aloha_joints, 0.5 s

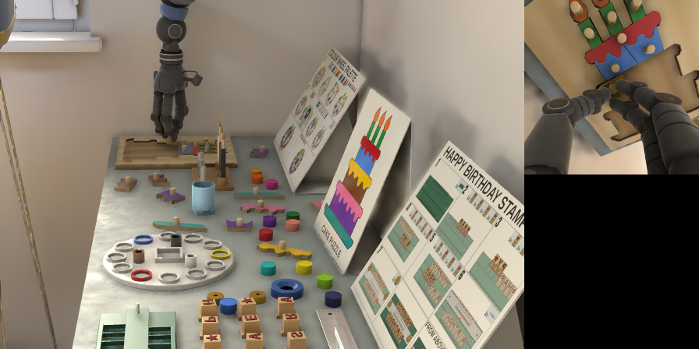R joints 79 -13 -111 85 -71 -9 -42, 534 322 49, -1 -1 -100, -62 -78 2, 1, tips 0 -13 177, 15 14 178, -15 7 177. Torso joints 826. Camera 292 -1867 648, 21 93 -31, 98 -21 2
[1.377, -0.236, -1.945, 1.486, -1.239, -0.152, -0.741, 0.00, 0.000, -0.013, 0.177, 0.015, 0.014, 0.178, -0.015, 0.007, 0.177, 0.826]

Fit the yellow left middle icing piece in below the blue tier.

[1.367, -0.247, -1.953, 1.458, -1.231, -0.153, -0.756, 0.00, 0.000, -0.009, 0.175, 0.015, 0.010, 0.177, -0.015, 0.007, 0.177, 0.826]
